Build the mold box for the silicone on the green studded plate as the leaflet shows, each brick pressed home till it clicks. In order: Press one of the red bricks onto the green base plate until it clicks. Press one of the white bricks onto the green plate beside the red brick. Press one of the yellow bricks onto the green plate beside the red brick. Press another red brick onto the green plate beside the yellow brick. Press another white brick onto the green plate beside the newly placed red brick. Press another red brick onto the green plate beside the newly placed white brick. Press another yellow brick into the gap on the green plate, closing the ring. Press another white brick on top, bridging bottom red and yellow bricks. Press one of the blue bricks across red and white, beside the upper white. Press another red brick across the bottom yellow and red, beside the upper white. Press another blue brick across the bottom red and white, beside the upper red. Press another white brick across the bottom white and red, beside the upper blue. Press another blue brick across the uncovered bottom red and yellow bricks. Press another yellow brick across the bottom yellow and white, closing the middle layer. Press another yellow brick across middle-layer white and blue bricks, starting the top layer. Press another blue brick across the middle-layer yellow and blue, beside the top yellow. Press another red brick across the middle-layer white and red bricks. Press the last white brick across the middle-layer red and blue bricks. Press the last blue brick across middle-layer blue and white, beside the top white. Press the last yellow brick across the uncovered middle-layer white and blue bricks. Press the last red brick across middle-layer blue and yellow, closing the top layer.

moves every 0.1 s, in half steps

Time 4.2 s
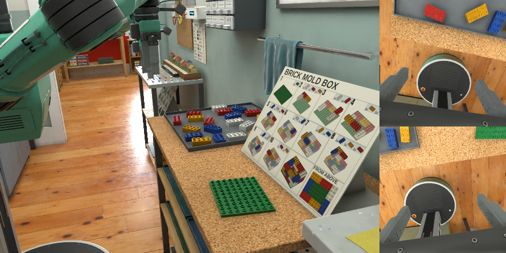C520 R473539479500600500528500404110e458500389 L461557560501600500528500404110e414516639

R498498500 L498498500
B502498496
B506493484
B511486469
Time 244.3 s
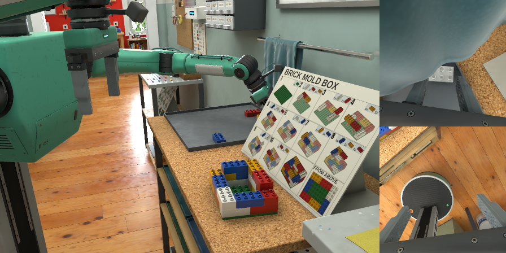C520 R459539396500600500481500402110e411503319 L581596540558581491469511406045e474552602

L529520509501484496500
L516514504501490496500
L508504502500494498500
hold
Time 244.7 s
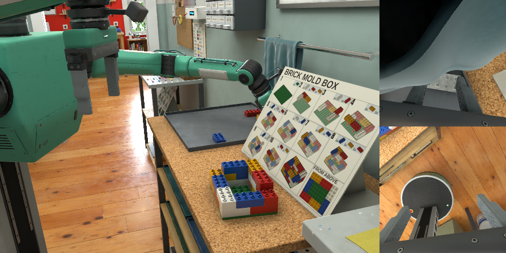C520 R459539396500600500481500402110e411503319 L584599541559580495475512404045e476554599

hold
hold
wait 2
L499498498
hold
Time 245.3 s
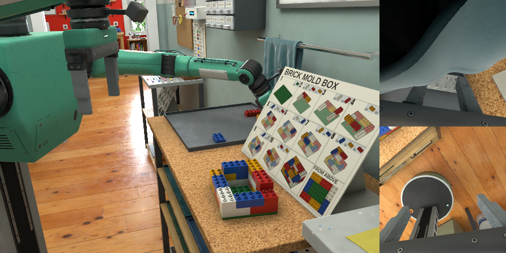C520 R459539396500600500481500402110e411503319 L584599540559580495476512404045e477554599

hold
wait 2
L498500501500500500532
L497502503
L497502503
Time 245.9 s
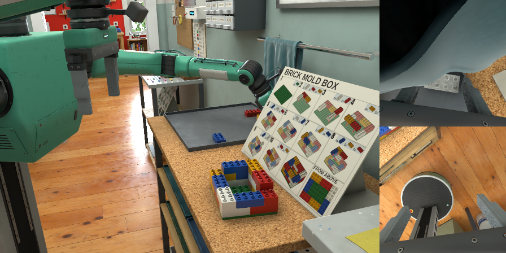C520 R459539396500600500481500402110e411503319 L584600541559580495476512404075e477554599

L498502501
L498506500498500510500
L498510500495500519500
L498512500493500527500
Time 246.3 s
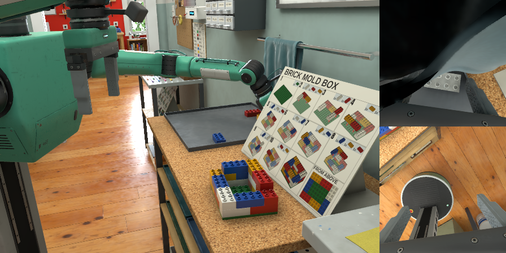C520 R459539396500600500481500402110e411503319 L584601541554584494475509404077e478554597

L498516500493500527500
L499518498495500521500
L496518499497500514500
L496516499
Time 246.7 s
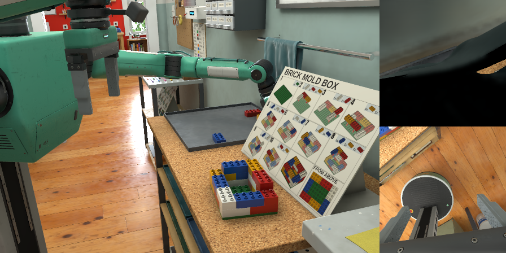C520 R459539396500600500481500402110e411503319 L584605541541591490474501403077e481555593

L498514501
hold
L498502500
hold
